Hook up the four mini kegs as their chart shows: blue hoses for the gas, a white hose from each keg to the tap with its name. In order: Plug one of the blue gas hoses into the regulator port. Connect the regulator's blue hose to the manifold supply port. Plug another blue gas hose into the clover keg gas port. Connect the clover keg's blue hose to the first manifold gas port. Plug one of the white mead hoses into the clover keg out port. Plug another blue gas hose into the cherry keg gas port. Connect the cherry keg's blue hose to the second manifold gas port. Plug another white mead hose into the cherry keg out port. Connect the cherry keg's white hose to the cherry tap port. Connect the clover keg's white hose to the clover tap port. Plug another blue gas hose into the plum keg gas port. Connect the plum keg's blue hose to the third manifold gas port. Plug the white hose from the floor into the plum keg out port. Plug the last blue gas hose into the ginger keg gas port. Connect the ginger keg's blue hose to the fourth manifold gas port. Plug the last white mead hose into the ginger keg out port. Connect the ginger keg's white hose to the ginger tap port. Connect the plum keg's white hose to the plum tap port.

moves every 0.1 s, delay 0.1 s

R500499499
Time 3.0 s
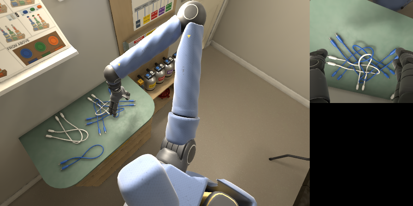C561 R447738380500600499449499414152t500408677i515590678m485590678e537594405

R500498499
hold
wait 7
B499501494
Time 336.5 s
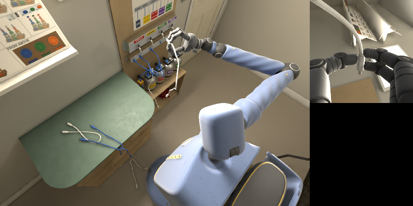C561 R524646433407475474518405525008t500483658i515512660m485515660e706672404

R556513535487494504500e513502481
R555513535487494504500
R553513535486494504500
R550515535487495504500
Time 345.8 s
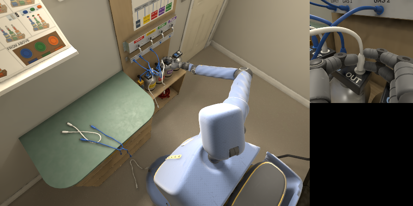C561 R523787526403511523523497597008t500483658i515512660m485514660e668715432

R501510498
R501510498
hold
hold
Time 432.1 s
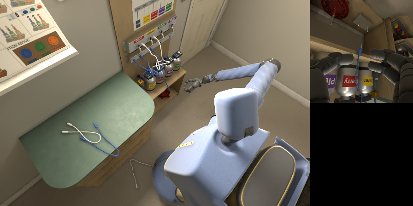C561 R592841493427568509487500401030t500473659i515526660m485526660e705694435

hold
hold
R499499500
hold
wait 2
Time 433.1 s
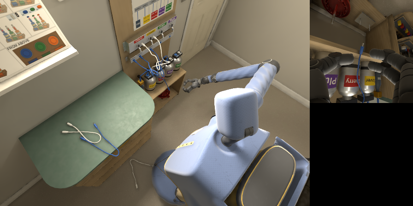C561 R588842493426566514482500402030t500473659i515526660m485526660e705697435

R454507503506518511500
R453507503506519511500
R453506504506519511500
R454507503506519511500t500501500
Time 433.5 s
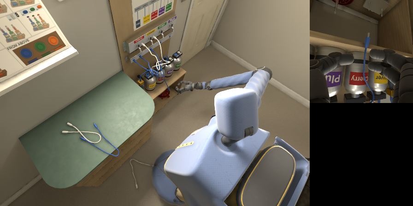C561 R568845496423552538456502410030t500473659i515526660m485525660e701721431

R457507505506517510500t500503499i500498500m500498499
R460508506505514508500t500502500m500498500
R468508510503509505500t500503499i500498499m500497499
R475508512502505503500t500506497i500496498m500495498
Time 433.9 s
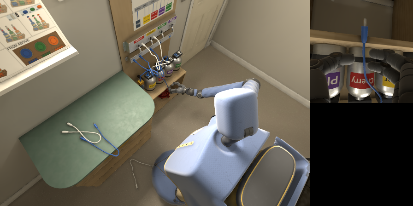C561 R551848499428539557438500421027t500475658i515524660m485524660e693744425

R483506513t500500499i500499500m500499500
R488505508t500501501i500497501m500497501
R495501505t500501502i500497501m500497501
Rt500503502i500496501m500496501
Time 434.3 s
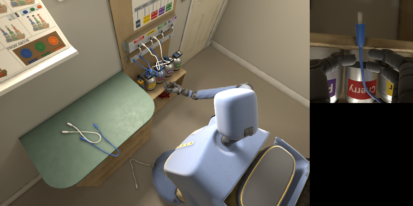C561 R545851503429537559436500423021t500477658i515522660m485521660e688750424

R500498499t500504500i500496500m500495500
Rt500504500i500495500m500495500
Rt500504500i500495500m500495500
Rt500503500i500495500m500495500
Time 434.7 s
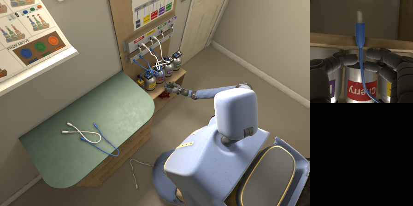C561 R544851504429537559436500423011t500482658i515516660m485515660e688750424

Rt500503500i500495500m500495500
Rt500504500i500495500m500495500
Rt500504500i500495500m500494500
Rt500500499i500495500m500494499
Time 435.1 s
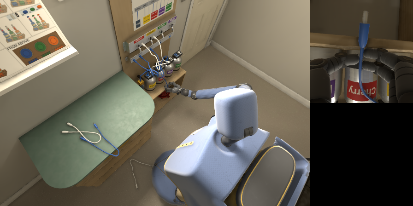C561 R544851503429537559436500423005t500485659i515512660m485511661e688750424

Rt500500499i500494500m500493499
Rt500504498i500498499m500497498
Rt500509496i500496497m500495496
Rt500513493i500494495m500492494
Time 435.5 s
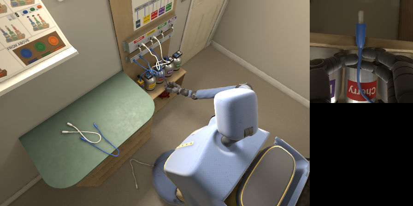C561 R544851503429538559436500423004t500482660i515509661m485508662e688750424

Ri500493496
hold
hold
hold
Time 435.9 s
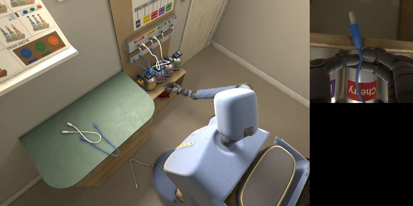C561 R544851504429537559436500423001t500485659i515509659m485509660e688750424

hold
hold
R507495493
R514492487
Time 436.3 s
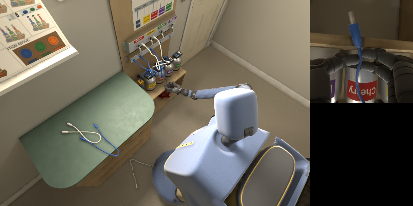C561 R544851503429537559436500423001t500485659i515509659m485509660e689750424

R518496483
R518505483500500499500
R515518482499499498500
R514527483499500498500
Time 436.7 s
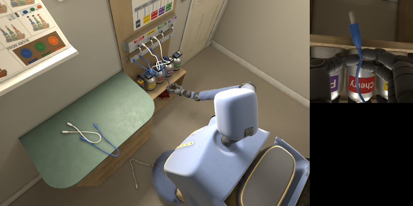C561 R551851498429538559436500423001t500485659i515509659m485509660e693746423

R513532483498500499500
R513534483498500498500
R514534484498500498500
R514534483498500498500
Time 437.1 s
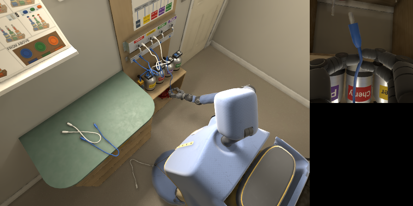C561 R558866491430542558436500423001t500486658i515509659m485509660e693753418

R514532483499500498500
R514532484499500497500
R512531484498500498500e493513491
R510525488498500498500e493511494
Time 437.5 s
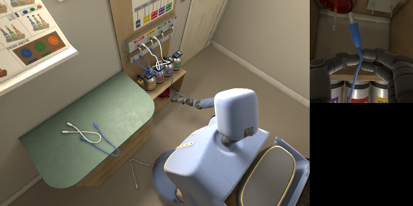C561 R564880484431545557437500423001t500486658i515509659m485509660e691758414

R501508498e495505499
R491490508e497498506
R485476517e498491512
R482473519e498490514
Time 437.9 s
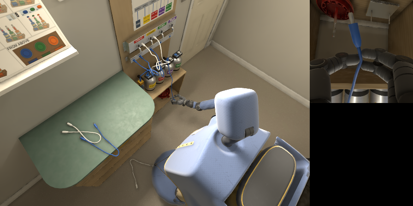C561 R563882485432547556436500423001t500486658i515509659m485509660e690758415

R482472518e497491513
R486476515
R492485509t500504497i500499498m500498497
R497494503t500495499i500509500m500508499
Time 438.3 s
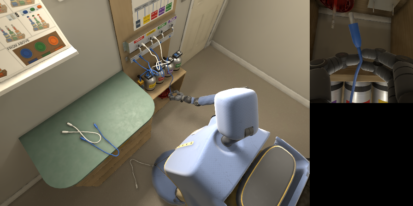C561 R556872492432547556436500423001t500486658i515509659m485509660e689754419

Rt500488500i500516501m500515500
Rt500487501i500516501m500516501
Ri500510501m500510501
Rt500497500i500504500
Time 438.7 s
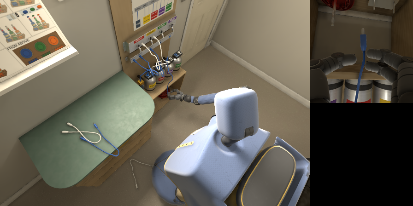C561 R556872492432547556437500423023t500476658i515522660m485521660e689754420

hold
hold
hold
R500498498
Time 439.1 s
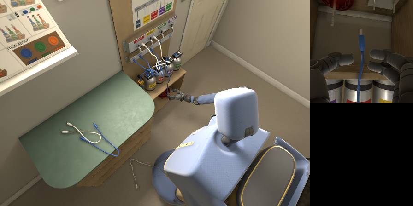C561 R556872492432547556437500423030t500473658i515526660m485525660e689754420

R503494496
R507490493
R512485489
R516482487
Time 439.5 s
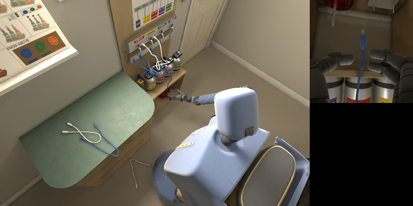C561 R557870491432547556436500423030t500473658i515526660m485525660e691752420

R519482491499494498500
R520485498498487497500
R517489505498483497500
R513493507497483497500
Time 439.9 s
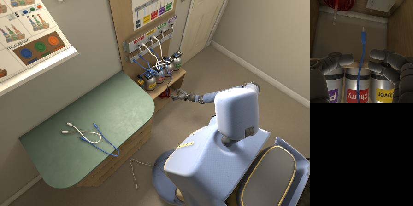C561 R565864487428550547445500416030t500473658i515526660m485525660e698737424

R508495505498489497500
hold
hold
hold
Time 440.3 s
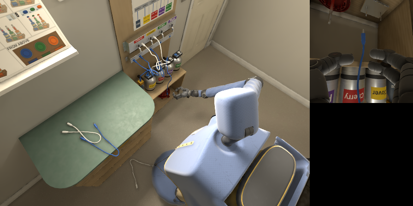C561 R568863489424553537456500410030t500473658i515526660m485525660e698732427

hold
hold
R500499500
hold
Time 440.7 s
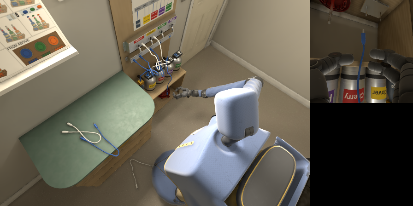C561 R568863489424553537457500410030t500473658i515526660m485525660e698732427

R496503500500500499500
R492509501501500497500
R487516502501500494500
R484521503501500492500
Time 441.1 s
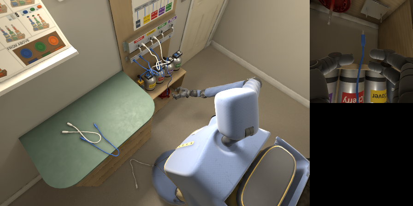C561 R565867490426556537457503410030t500473658i515526660m485525660e696736427

R483520503501500492500
R487517502501500494500
R493509501501500496500
hold
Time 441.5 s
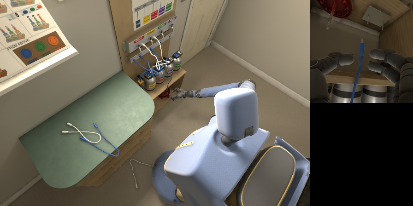C561 R560875491431561538457508410030t500473658i515526660m485525660e690743427

hold
R496500501t500501501i500499500m500499500
R492503504
R487506506t500501500
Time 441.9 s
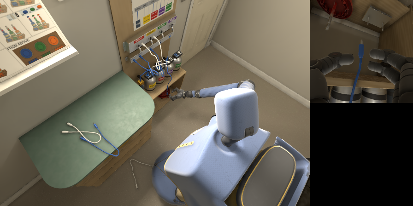C561 R558876491431561538457508410029t500473659i515525660m485525660e689745428

R485508508501501499500i500499500
R483509508
R484508510
R486506508
